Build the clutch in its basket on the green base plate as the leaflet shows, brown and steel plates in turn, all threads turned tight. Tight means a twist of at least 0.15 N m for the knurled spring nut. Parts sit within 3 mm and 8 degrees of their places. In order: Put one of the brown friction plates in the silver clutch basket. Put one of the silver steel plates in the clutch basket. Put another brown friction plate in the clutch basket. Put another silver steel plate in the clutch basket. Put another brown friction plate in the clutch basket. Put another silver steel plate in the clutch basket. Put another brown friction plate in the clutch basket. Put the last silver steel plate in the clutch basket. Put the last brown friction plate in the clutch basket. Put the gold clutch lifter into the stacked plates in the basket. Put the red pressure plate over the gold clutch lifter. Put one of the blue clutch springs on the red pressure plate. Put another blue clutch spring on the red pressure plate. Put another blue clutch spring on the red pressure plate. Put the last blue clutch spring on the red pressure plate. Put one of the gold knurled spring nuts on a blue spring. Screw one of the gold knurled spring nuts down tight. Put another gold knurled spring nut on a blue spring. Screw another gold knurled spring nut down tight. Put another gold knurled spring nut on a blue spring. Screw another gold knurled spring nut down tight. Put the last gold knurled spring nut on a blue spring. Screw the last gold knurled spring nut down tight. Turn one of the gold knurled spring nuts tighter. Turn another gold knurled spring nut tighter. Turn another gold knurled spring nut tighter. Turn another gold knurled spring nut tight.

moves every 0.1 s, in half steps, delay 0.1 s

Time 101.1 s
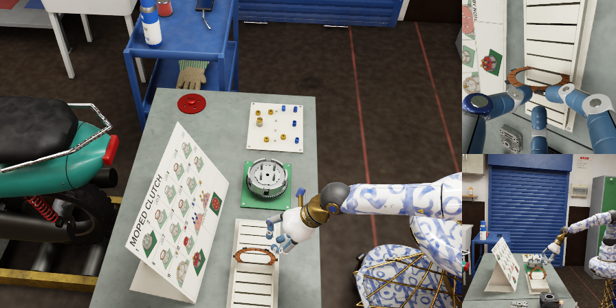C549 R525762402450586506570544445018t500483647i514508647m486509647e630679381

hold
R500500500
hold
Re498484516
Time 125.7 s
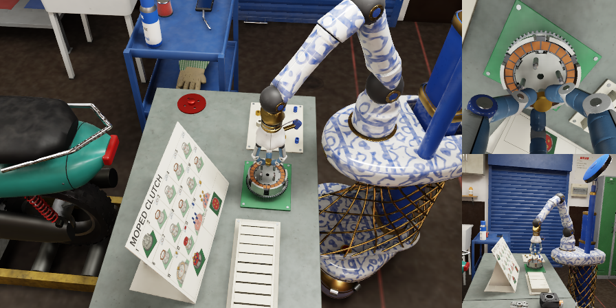C549 R525766477500600500492500400015t500489645i515508646m484508646e581652507

hold
R502522502498500498500
R504544504496500498500i487493493m512494494
R502548504
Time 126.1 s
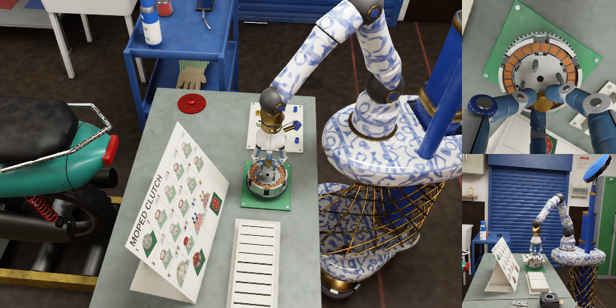C549 R525770477501600499492499400015t500489645i515508646m483508646e579653507

R502538502
R502522500
hold
hold
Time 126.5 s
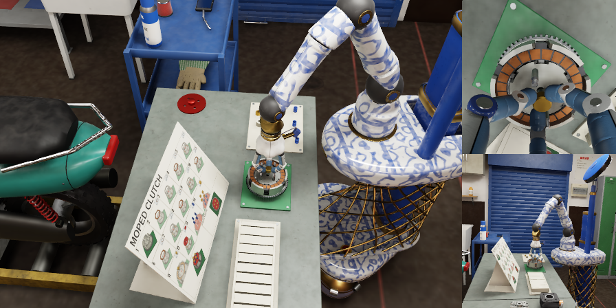C549 R526777477501600498492498400015t500489645i515507646m483508646e575655506

hold
R500502500
R500506500
R500508502
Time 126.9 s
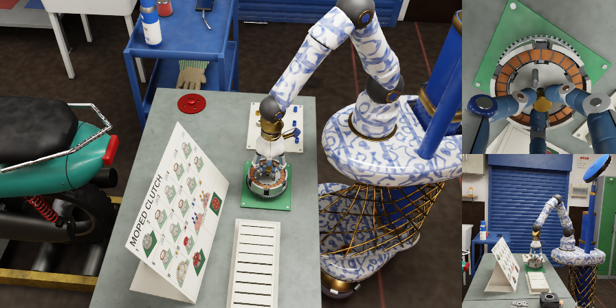C549 R526777477501600498492498400015t500489645i515507646m483508646e575655506

R498508502
R498510500
R500498500
hold
